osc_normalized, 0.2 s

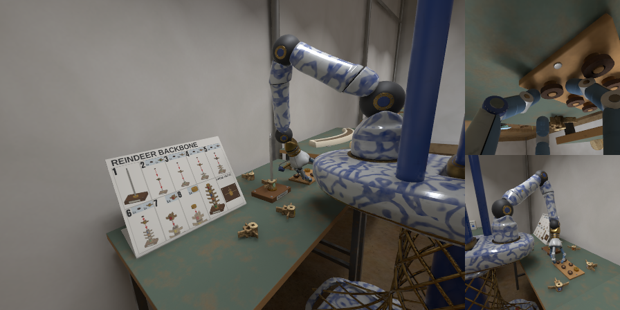R 342 -80 791, -21 -47 -86, 40 -84 37, 43, tips 0 -12 147, 35 20 147, -31 18 147. Base. Camera -177 741 1168, 78 -57 -26, -61 -79 -8

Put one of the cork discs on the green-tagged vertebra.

[0.010, -0.007, -0.001, 0.000, 0.000, 0.000, 0.39, 0.000, 0.000, 0.000, 0.000, 0.000, 0.000, 0.000, 0.000, 0.000, 0.000, 0.000, 0.000]
